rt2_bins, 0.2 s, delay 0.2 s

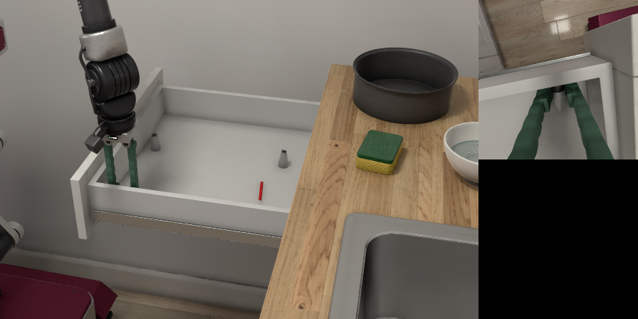R 532 -98 791, 0 0 -100, -100 0 0, 19. Camera 1005 -1172 1613, -19 82 -54, 97 22 0

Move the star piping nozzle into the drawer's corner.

0 128 128 125 128 128 128 178
